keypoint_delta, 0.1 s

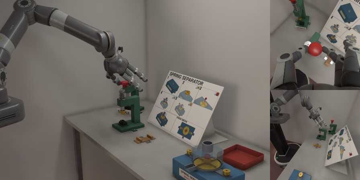R -66 452 1750, 28 81 52, 90 -2 -44, 42, tips 0 -33 176, 30 100 175, 0 32 178, -30 95 176. Base. Camera 1528, -1 27 96, 100 3 0

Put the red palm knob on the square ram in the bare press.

R475504520537485506507485511t500507498i500500500m500486497r500500499 B500500500
